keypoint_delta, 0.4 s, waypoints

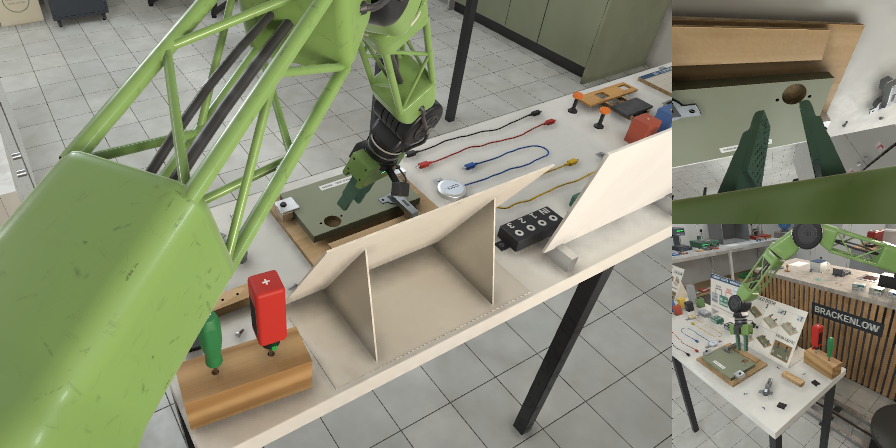R 49 701 863, -37 93 9, -64 -18 -75, 34. Base. Camera 776, 2 66 75, 100 -3 0

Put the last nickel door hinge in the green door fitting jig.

R368517425460466551474482538 B500500500
